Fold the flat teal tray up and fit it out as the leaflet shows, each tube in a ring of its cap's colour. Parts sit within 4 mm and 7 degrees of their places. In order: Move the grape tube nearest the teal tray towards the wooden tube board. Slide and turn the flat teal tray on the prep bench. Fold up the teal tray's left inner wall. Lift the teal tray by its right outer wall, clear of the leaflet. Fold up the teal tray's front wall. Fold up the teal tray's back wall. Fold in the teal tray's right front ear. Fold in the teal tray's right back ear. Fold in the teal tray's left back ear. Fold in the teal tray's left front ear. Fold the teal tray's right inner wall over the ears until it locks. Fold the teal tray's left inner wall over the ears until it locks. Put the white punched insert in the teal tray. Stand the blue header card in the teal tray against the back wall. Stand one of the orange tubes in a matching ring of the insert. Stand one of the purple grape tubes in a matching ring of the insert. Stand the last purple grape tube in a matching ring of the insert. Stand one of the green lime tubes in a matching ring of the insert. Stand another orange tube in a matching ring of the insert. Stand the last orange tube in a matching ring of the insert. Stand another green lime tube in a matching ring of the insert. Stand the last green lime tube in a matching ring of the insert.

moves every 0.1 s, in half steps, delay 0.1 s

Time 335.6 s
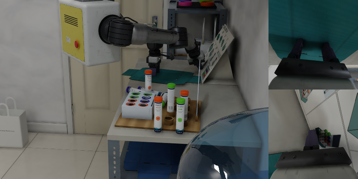C520 R600663796540582542591470471000e554598705 L529668779500600500469500405060e467596824

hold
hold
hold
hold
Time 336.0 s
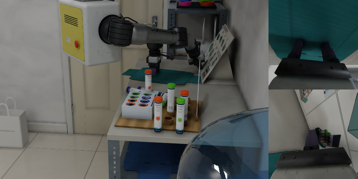C520 R600663796540582542591470471000e554598705 L529668779500600500469500405060e467596824

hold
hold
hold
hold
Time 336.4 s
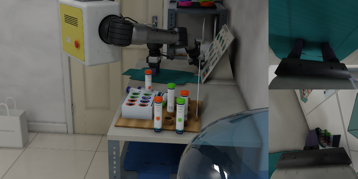C520 R600663796540582542591470471000e554598705 L529668779500600500469500405060e467596824

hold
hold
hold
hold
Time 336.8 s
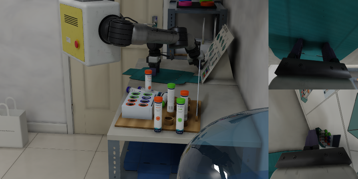C520 R600663796540582542591470471000e554598705 L529668779500600500469501405060e467596824

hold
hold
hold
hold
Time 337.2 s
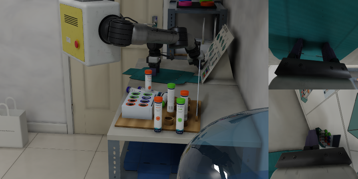C520 R600663796540582542591470471000e554598705 L529668779500600500469500405060e467596824

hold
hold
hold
R515500498 L494488506
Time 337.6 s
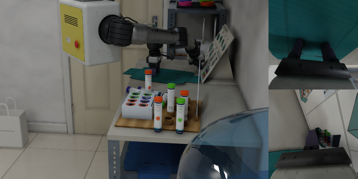C520 R600663796540582542591470471000e554598705 L529668779500600500469500405060e467596824

R520500498 L482476514
R523500498 L468478529497500501500
R525500497 L456486541494502501500
R525498497 L444494552492502502500
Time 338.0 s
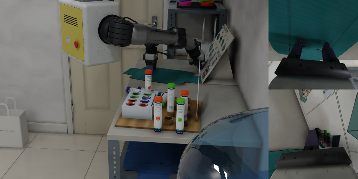C520 R600663796539582542591471471000e552599706 L522664784500600498469498405060e458593829

L436496562492504502500
L432498564492504502500e410486524
L432498564493504503500e410482520
L437498560493502503500e413484515
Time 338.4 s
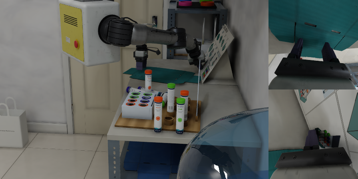C520 R600663796539582541591472471000e552599706 L506664798498600492466492406060e438591834

L445500555493502503500
L461508540494502501500
L480518521
L493520503
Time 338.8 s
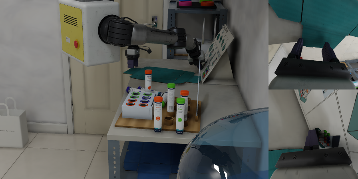C520 R600663796539582541591472471000e552599706 L495666806496599488465488407060e426590836

L501518491500500500500
L501512484
R525498497 L499512476
L497514470
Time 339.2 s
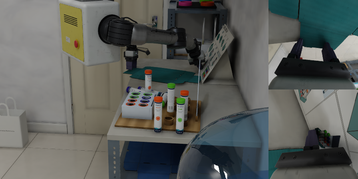C520 R600663797539582541591472471000e552599706 L494667805497599490466490407061e425591835

L498514468
L499514471
L497514467
L498514468
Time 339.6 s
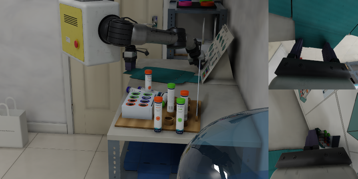C520 R600663797539583541591472471000e552599706 L493667801498600491466491406061e425591835

L499516471
L500514474
L499514476
L500516477
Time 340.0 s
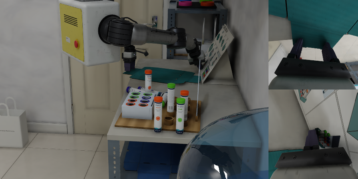C520 R600663797539582541591472471000e552599706 L492667798498600491466491406061e425592835

L499514478
L500514477493500503500
L499514476492498505500
R525498494 L498514477
